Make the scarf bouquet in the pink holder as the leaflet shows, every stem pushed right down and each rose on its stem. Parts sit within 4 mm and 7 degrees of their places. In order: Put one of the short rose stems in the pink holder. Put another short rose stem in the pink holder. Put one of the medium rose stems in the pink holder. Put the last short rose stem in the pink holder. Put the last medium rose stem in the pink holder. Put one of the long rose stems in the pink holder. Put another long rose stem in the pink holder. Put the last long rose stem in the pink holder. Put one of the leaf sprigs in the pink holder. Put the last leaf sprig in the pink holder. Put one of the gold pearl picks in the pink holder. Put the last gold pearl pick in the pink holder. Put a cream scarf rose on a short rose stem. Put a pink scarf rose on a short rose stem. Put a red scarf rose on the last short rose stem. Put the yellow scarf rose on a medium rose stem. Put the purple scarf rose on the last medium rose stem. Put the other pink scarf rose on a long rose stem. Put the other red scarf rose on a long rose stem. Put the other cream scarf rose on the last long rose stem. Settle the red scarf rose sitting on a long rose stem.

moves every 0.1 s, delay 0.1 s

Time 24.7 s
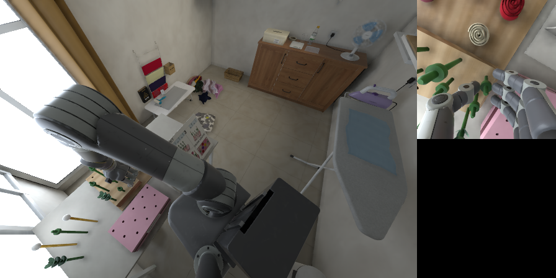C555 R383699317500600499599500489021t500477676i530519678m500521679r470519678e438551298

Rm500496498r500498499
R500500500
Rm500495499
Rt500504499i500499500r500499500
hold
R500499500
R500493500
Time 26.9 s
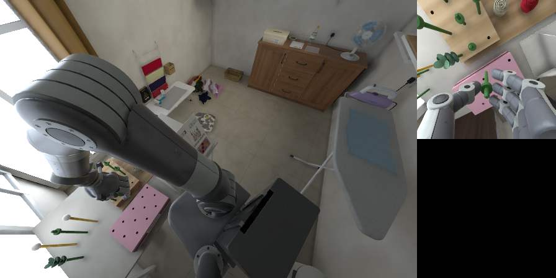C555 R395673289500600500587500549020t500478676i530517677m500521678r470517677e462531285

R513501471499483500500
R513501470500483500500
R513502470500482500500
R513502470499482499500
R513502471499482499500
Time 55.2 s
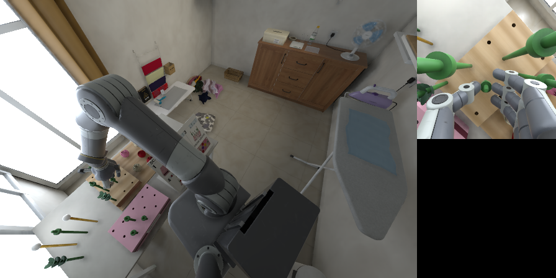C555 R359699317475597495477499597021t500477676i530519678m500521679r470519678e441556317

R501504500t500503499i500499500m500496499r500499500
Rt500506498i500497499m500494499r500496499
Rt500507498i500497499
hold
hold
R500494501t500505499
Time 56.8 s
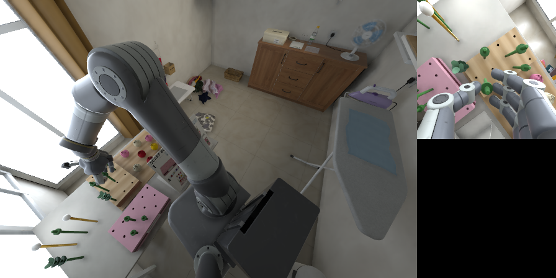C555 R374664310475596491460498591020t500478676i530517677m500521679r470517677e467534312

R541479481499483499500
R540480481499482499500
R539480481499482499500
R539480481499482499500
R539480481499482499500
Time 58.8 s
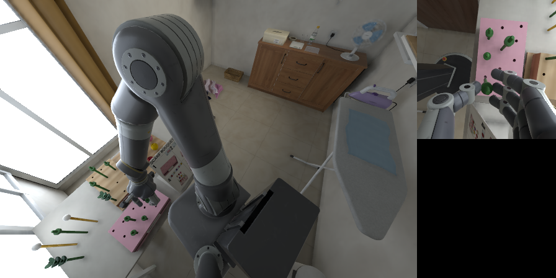C555 R427679285488597476410500544020t500478676i530517677m500521679r470517677e483526304

R500502500
hold
R500500500
hold
hold
hold
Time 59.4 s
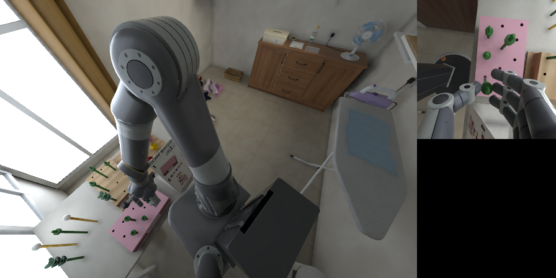C555 R427680285488597477410500545020t500478676i530517677m500521679r470517677e482526305

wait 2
R500500500500493500500
R500500499500486501500
R500501499500484501500
R501501500501483501500
R501501499501483502500
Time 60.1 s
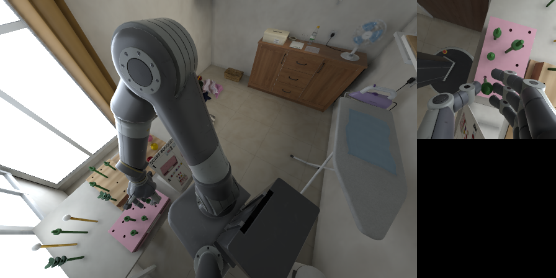C555 R427680285492597475403498522020t500478676i530517677m500521679r470517677e480527307

R500500499500485502500
R500500500500491500500
hold
R500500499500500500500
hold
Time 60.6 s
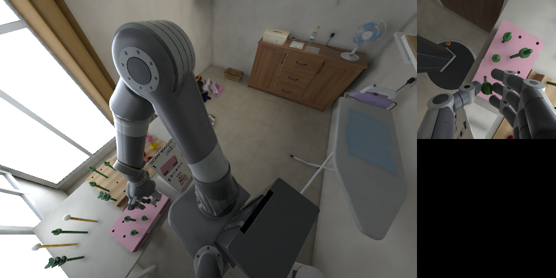C555 R427681285495597475400497508020t500478676i530517677m500521679r470517677e480528309

hold
R500503499
R501507498500500501500
R501508497
R500507498
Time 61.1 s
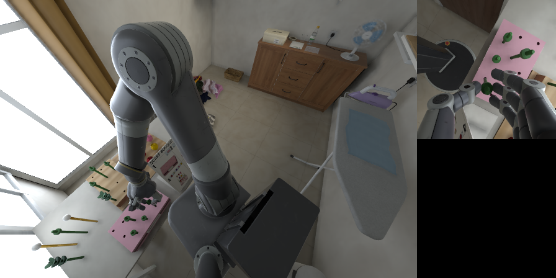C555 R427683284494596475400496508020t500478676i530517677m500521679r470517677e478529310

R500508499501500500500
R500508500
hold
hold
hold
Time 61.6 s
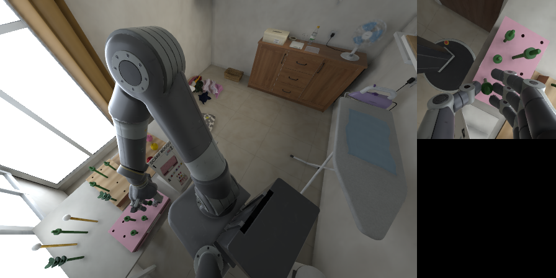C555 R427686284494597475400496508020t500478676i530517677m500521679r470517677e475531311

hold
R499505500
R500509500
R500515500
R500519500
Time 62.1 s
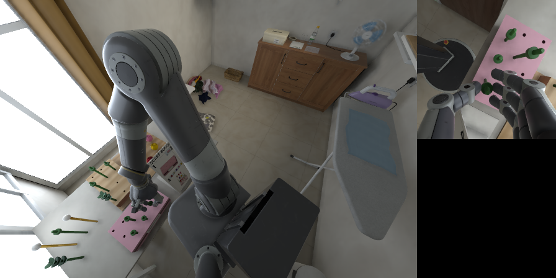C555 R427690284494597475400496508020t500478676i530517677m500521679r470517677e471533314

R500520500
R500519500
R500515500
R500509500
R500504500
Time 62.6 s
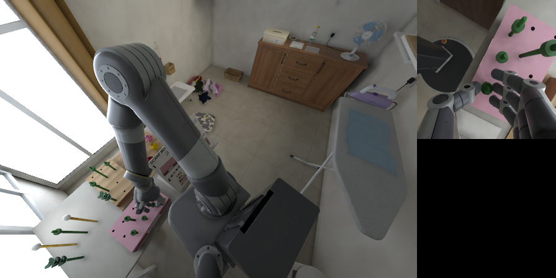C555 R427699284494597475400496508020t500478676i530517677m500521679r470517677e461539317

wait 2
Rt500501500m500497499
Rt500499500m500499500
Rt500498500i500502500m500501500r500502500
Rt500497500i500503500m500503500r500503500
Rt500496500i500505500m500504500r500505500
Rt500492500i500509501m500508500r500509501
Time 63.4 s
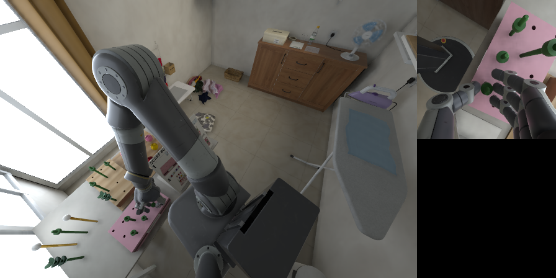C555 R427699284494597475400496508024t500476676i530519677m500523679r470519677e461539317

Rt500492500i500510501r500510501
hold
Ri500505500m500502499
Rr500502500
hold
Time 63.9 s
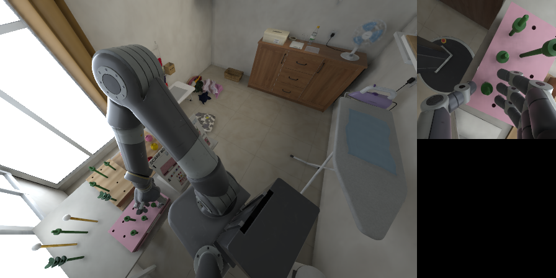C555 R427699284494597475400496508040t500467676i530530678m500530678r470530678e461539317

R500499500r500501500
R500495500
R500490500
R499479501
R496466503
R489459508500501500500
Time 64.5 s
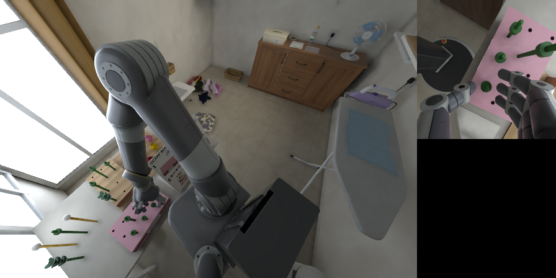C555 R427692284494597476400495508040t500467676i530530678m500531678r470530678e471533313

R481457514501503500500
R472460519502504499500
R466466523503505498500
R461473526503505498500
R458479528503506498500
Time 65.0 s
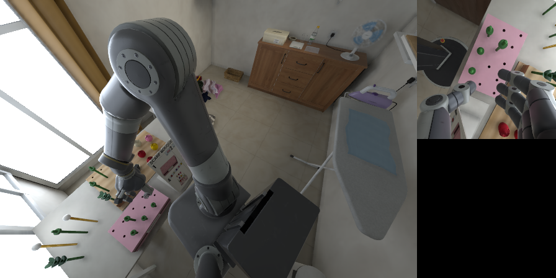C555 R413671294493598480401496515040t500467676i530530678m500531678r470530678e480527305

R457484529504507498500
R457487529505507499500
R457488530505507499500
R457489530504507498500
R456491530504507498500
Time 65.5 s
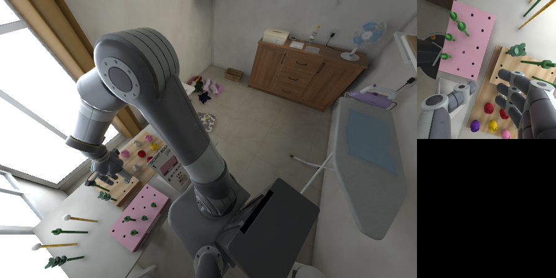C555 R389662310495599488404498527040t500467676i530530678m500531678r470530678e468533310

R456491530505507498500
R456493529505507499500
R456496530504506499500
R456503530504506499500
R457511529504505499500
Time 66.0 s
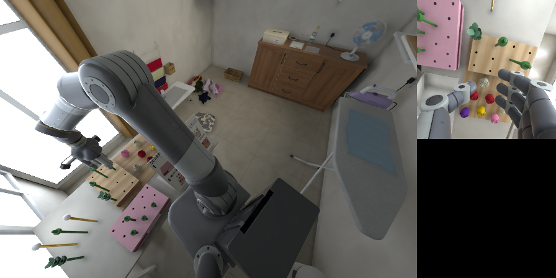C555 R364659327498600496408500539040t500467676i530530678m500531678r470530678e450546315

R463522525503504499500
R471535520502503500500
R480542513502502500500
R491540507e485525509
R497530501
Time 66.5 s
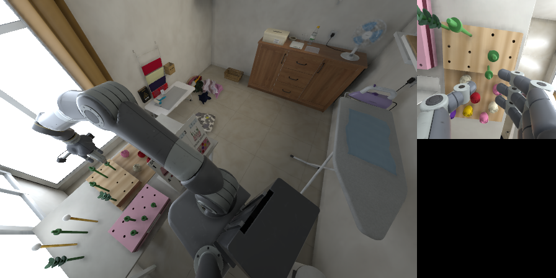C555 R348675338501600500411501545040t500467676i530531678m500531678r470530678e435565319

R500518500
R501509500
hold
hold
hold
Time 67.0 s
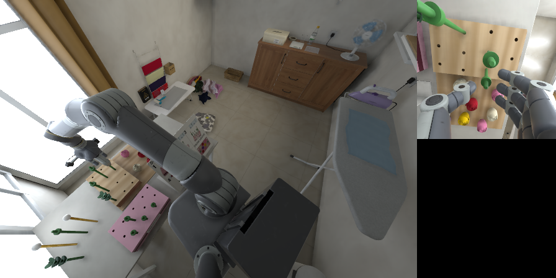C555 R348683338500600500411500545040t500467676i530531678m500531678r470530678e434567320

hold
R499507499t500504500i500496500m500496500r500496500
R499514499t500512500i500489500m500489500r500488500
R500515500t500512500i500489500m500489500r500488500
R500511500t500501500i500499500m500500501r500499500
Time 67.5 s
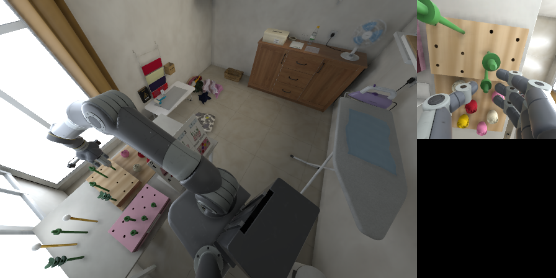C555 R348687338500600500411500545024t500475676i530522678m500523678r470522678e432569321

Rt500504499i500498500m500498500r500498500
Rt500506498i500498499m500497499r500498499
R500500500i500495499m500495499r500495499
Rr500497499
Rm500496499
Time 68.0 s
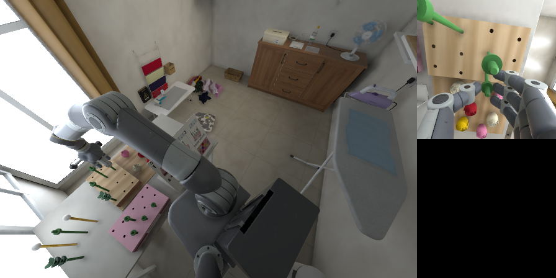C555 R348689337500600500411500545020t500479675i530519677m500522678r470518677e432570321

Rm500495499r500499500
R500499500
R500493500t500503499
R500485500m500496499
R500475500
R501466500
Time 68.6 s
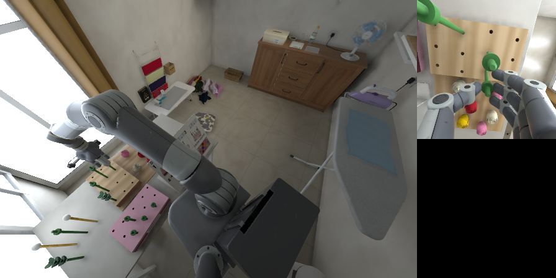C555 R348682337500600500411500545020t500479675i530518677m500522678r470517677e434567320

R502458499t500502499i500501500r500501500
R505454496
R514455489t500502500
R523461481
R531472473
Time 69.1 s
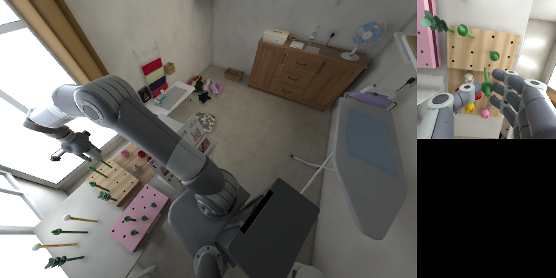C555 R354659333499600500411499545021t500478676i530519677m500522678r470518677e444552315

R536483468
R538494466
R539500465
R540505466
R540507466
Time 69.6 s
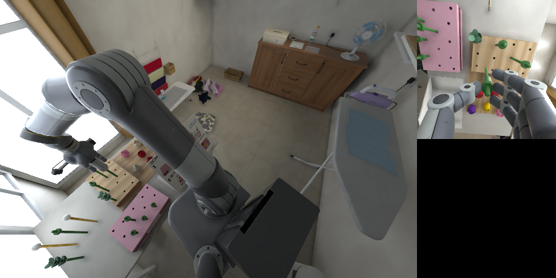C555 R375656315499600501411499545020t500478676i530519677m500522678r470518677e460536305

R539508466
R539509466
R539510466
R538510467
R538511467
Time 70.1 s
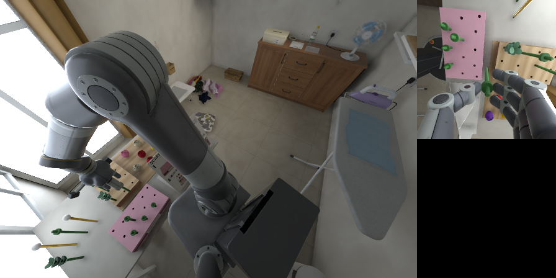C555 R397661296499600501411499545020t500478676i530519677m500522678r470518677e472528296

R537512468
R531512473
R524512479
R514511488
R505509496499499500500
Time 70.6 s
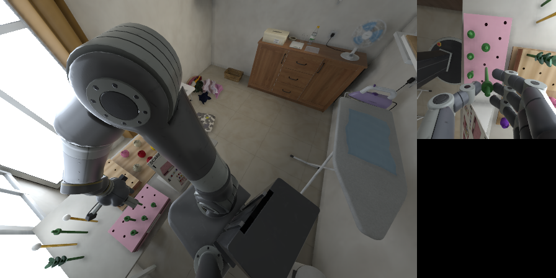C555 R412668283500600501411500545020t500478676i530519677m500522678r470518677e478525290

hold
R500501500
hold
hold
R500504499
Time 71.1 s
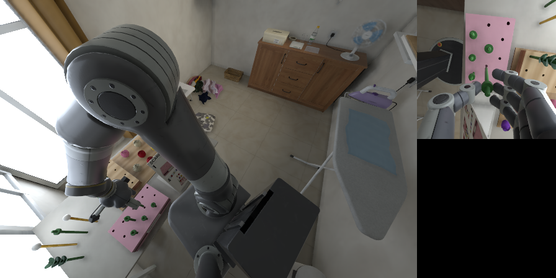C555 R412669282500600500410500544020t500478676i530519677m500522678r470518677e477525291

R501507498500500501500
R501508498
R501508499501500501500
R501508499
R501507499
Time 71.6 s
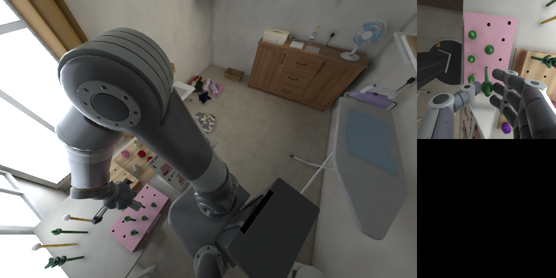C555 R412673282498600500410498544020t500478676i530519677m500522678r470518677e474526291

R500505500
hold
hold
R500499500
hold
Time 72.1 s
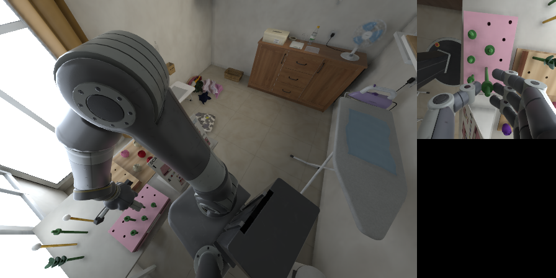C555 R412675282498600500410498544020t500478676i530519677m500522678r470518677e473527291

hold
R500504500
R500509499
R500514500
R500519501
R500520500
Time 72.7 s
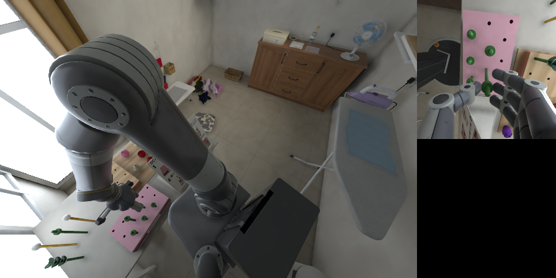C555 R412679282499600501410498544020t500478676i530519677m500522678r470518677e467529292

R500519500e484509506
R501514500e488507505
R501509501
R500504500
hold
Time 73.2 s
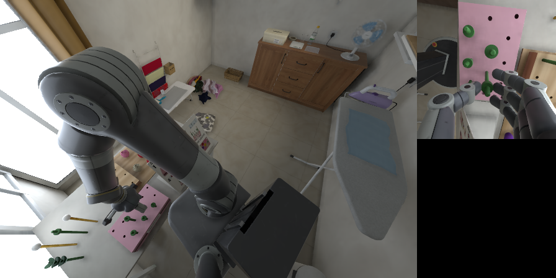C555 R412687282499600500410498544021t500478676i530519677m500522678r470518677e461533294

R500500500
hold
Rm500497499
Rt500501500m500499500
Rt500499500i500501500m500501500r500501500
Rt500498500i500503500m500502500r500503500
Rt500496500i500504500m500503500r500504500
Rt500495500i500505500m500504500r500505500
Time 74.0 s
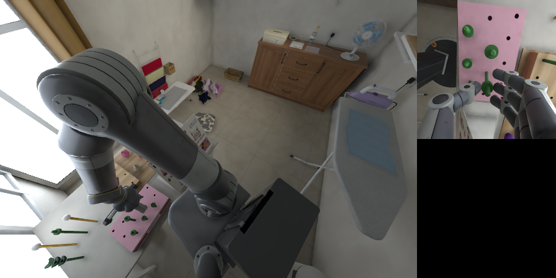C555 R412687282498600500410498544024t500477676i530521677m500524679r470521677e461533294

Rt500491500i500508501m500507500r500509501
Rt500492500i500507501
Rr500506501
Ri500503500m500501499r500503500
hold
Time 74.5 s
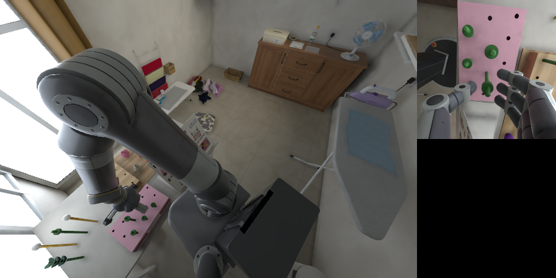C555 R412688282498600500410498544040t500468676i530529678m500531678r470529678e461533294

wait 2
R500499500
R500498500
R500493500
R500487501
R498475502
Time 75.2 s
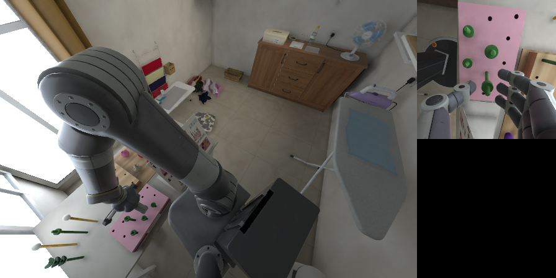C555 R412685282498600500410498544040t500467676i530530678m500530678r470530678e464531294

R494465502
R485460506
R476460509
R466467513
R459475516
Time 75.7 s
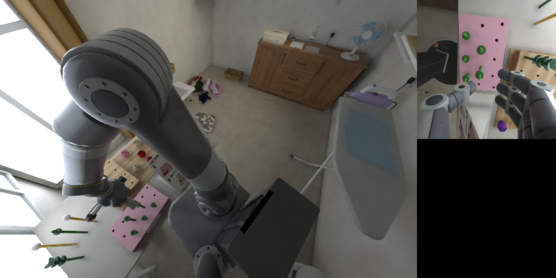C555 R404666285498600501410498544040t500467676i530530678m500530678r470530678e474526293

R455484518499501499500
R453490518
R452496518500500499500
R452499518
R452502518
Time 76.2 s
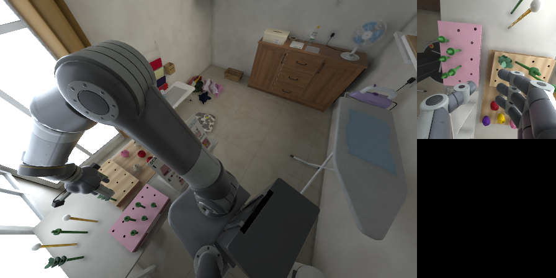C555 R379659294500600500411500545040t500467676i530530678m500531678r470530678e458535300

R453504518
R454509518
R457514517
R470521511
R485524506
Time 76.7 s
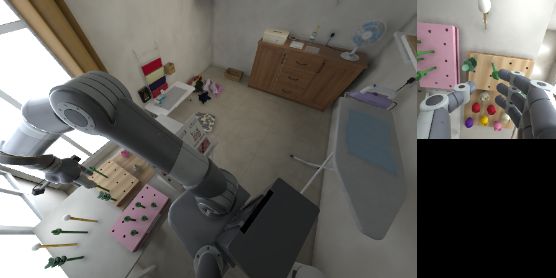C555 R354664303501600500411501545040t500467676i530530678m500531678r470530678e441551305

R495518502
R499511500
hold
hold
hold
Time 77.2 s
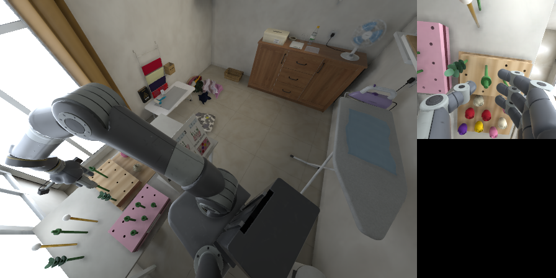C555 R351671304500600500411500545040t500467676i530530678m500531678r470530678e438554306

hold
R500507499t500505500i500496500m500497500r500496500
R499514499t500513500i500489500m500489500r500488500
R499515499i500489500m500489500r500488500
R500511500t500506500i500490500m500490500r500495500
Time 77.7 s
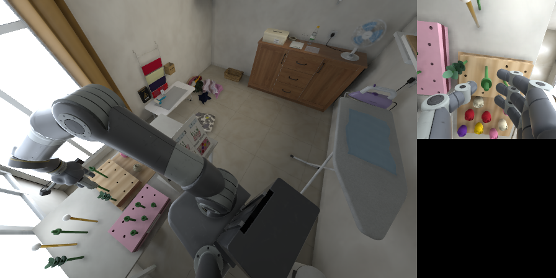C555 R351675304500600500411500545028t500474676i530524678m500525678r470524678e436556306

R501505500t500505500i500495500m500495500r500496500
Rt500503499i500501500m500500499r500499500
Rt500506498i500501499m500499499r500497499
Rm500497499
Rt500506498i500498499m500495499r500497499
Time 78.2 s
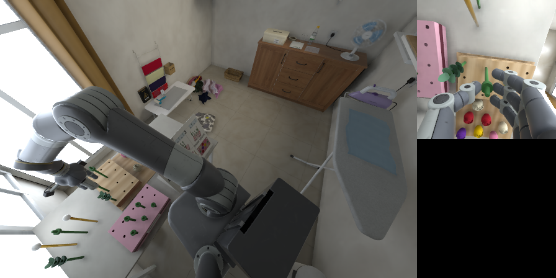C555 R351677304499600500411500545020t500479676i530519677m500523678r470518678e436556306

hold
R500499501t500504499i500499500r500499500
R500494501m500496499
R500486500t500503499m500495499
R500475500
R500467500
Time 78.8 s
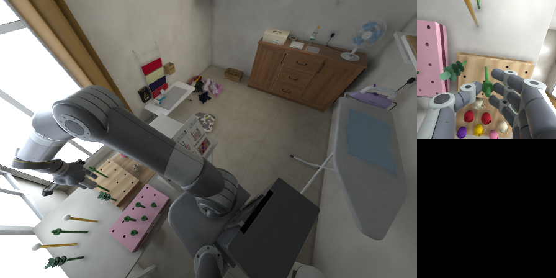C555 R351673304499600500411499545020t500480676i530518677m500523678r470516677e438553305

R500459500t500502499
R500453500r500501500
R500450500
R501449499i500501500
R503450495e513488496
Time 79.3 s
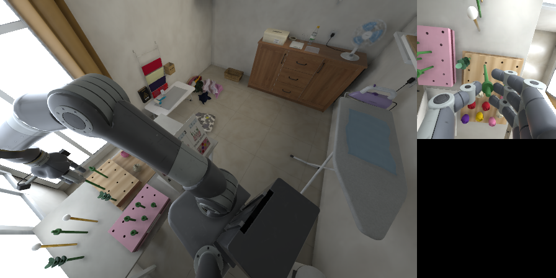C555 R351648304499600500411499545020t500479676i530518677m500523679r470517677e446545302

R508452490500500499500
R516458483
R523465475
R530477469
R533487466
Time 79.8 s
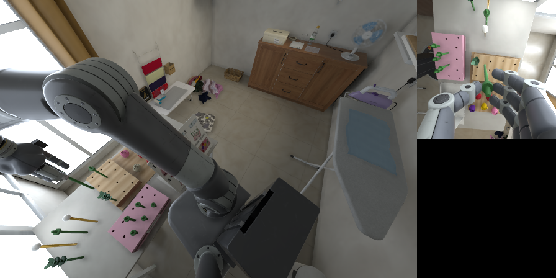C555 R360625295499600500411499545020t500479676i530519677m500522679r470517677e459534296

R535496464
R535503463
R534511465
R532518466
R528527470
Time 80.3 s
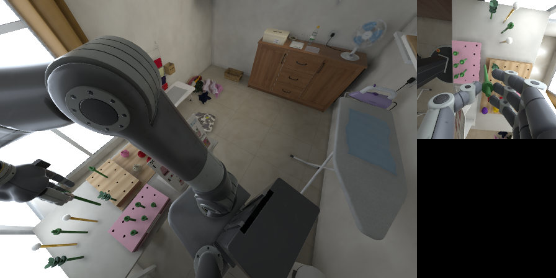C555 R379627275499600500411499545020t500479676i530519677m500522679r470517677e473526288

R522536476
R515544484
R509546491
R505541496
R502532499
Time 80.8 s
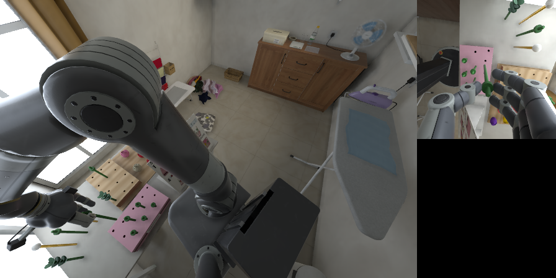C555 R388649265500600500411500545020t500479676i530519677m500522679r470517677e468528287

R501521500
R500511500
R500504500
hold
hold
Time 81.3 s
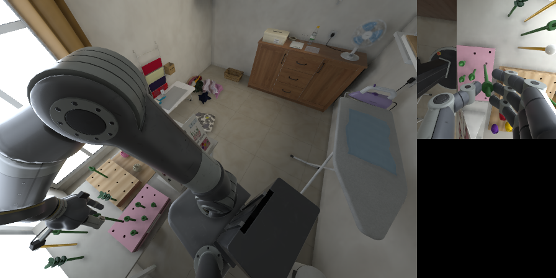C555 R388657265500600500411500545020t500479676i530519677m500522679r470517677e465530288

hold
R502504499500500502500
R502508498501500504500
R502509498
R502508498501500502500
R501508500
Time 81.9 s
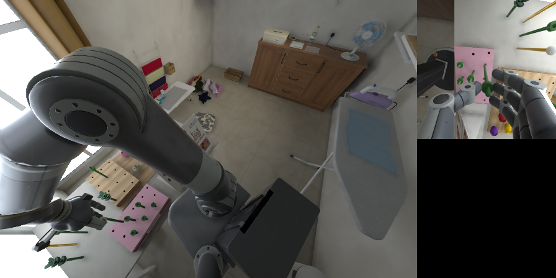C555 R389660265496600501411496545020t500479676i530519677m500522679r470517677e465530287

R500507500
R500505500
hold
hold
hold
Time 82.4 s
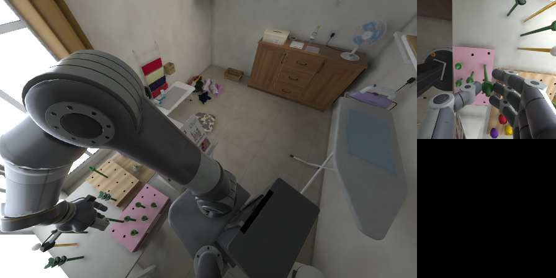C555 R389663264495600501411495545020t500479676i530519677m500522679r470517677e464530287

R500503501
R499508501
R500514501
R500519500
R501520499
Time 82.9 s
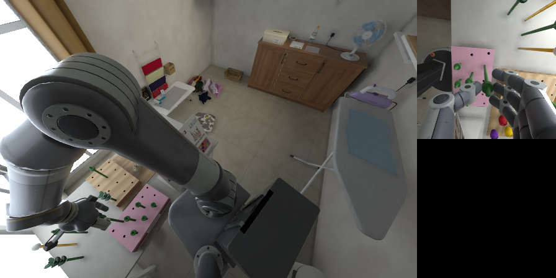C555 R389668265495600501411495545020t500479676i530519677m500522679r470517677e460532287

R501518499500500501500
R501514500
R500509501
R500505500
hold
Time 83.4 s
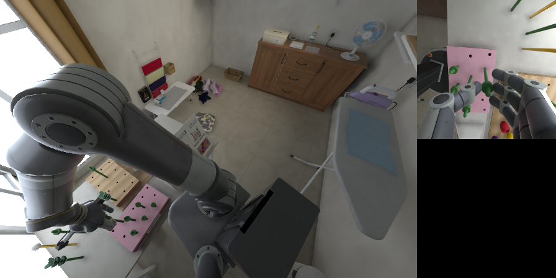C555 R389676265495600501411495545020t500479676i530519677m500522679r470517677e456535287

hold
hold
Rt500501500m500498499
Rt500499500m500499500
R500499501t500498500i500502500m500502500r500502500
